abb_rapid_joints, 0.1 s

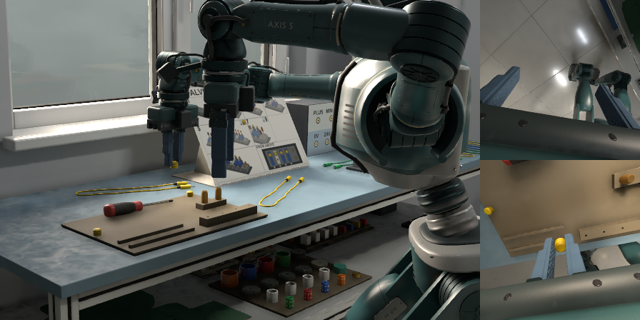R joints 88 25 -77 85 -93 101 99, 507 -100 157, 1 1 -100, -64 -77 -1, 16. L joints -5 115 20 114 119 -92 31, 348 370 259, 0 0 -100, 0 -100 0, 110. Torso joints 305. Base. Camera 246 1385 475, 7 -98 -21, -100 -8 1
T_ROB_R: MoveAbsJ [87.9,25.4,-76.9,85.5,-93.5,101.4,99.0], vmax, fine, tool0;
T_ROB_R: g_MoveTo 15.8;
T_ROB_L: MoveAbsJ [-5.0,115.1,20.5,114.2,118.8,-92.3,30.5], vmax, fine, tool0;
T_ROB_L: g_MoveTo 110.0;
Set_torso [304.8];
Set_base [0.0,0.0,0.0];

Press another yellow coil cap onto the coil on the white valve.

T_ROB_R: MoveAbsJ [86.2,37.0,-75.4,98.8,-91.2,102.5,100.9], vmax, fine, tool0;
T_ROB_R: g_MoveTo 0.0;
Set_base [0.0,0.1,0.0];
